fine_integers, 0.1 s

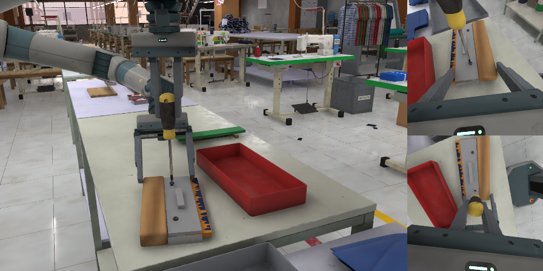R 558 -230 198, -1 0 -100, -91 41 0, 31. L 551 -202 36, -15 -75 -64, -98 20 -1, 111. Base. Camera 384 -969 389, 31 90 -31, 94 -33 -2
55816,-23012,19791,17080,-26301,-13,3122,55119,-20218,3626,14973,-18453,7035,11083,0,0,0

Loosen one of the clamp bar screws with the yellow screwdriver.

56116,-23186,19876,7332,-30541,49,0,55127,-20236,3596,14968,-18440,7033,10669,-1,-4,0
